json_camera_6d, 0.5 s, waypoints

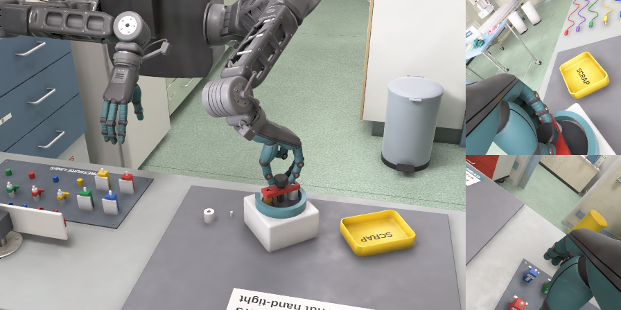R -239 -66 1271, 3 86 50, -27 49 -83, 96, tips 15 -12 123, 21 106 124, 4 106 125, -13 107 122. L 100 46 1121, 4 86 50, -92 22 -32, 23, tips 13 -26 124, 24 -64 125, 6 -64 125, -10 -43 56. Camera 753, -3 -86 -50
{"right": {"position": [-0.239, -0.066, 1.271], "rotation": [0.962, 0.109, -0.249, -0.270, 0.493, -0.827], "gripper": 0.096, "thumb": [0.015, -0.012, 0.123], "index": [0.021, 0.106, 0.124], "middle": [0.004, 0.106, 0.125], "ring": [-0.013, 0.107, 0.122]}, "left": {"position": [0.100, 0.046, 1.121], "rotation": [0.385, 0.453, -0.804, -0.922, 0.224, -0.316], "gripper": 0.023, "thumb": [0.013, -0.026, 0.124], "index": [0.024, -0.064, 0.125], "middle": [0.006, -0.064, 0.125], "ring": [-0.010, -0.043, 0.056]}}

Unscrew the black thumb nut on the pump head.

{"right": {"position": [-0.238, -0.066, 1.270], "rotation": [0.962, 0.108, -0.249, -0.269, 0.494, -0.827], "gripper": 0.096, "thumb": [0.015, -0.012, 0.123], "index": [0.021, 0.106, 0.124], "middle": [0.004, 0.106, 0.125], "ring": [-0.013, 0.107, 0.122]}, "left": {"position": [0.102, 0.047, 1.120], "rotation": [-0.315, 0.486, -0.815, -0.949, -0.130, 0.288], "gripper": 0.038, "thumb": [0.014, -0.019, 0.124], "index": [0.024, -0.071, 0.125], "middle": [0.006, -0.073, 0.125], "ring": [-0.010, -0.042, 0.061]}}
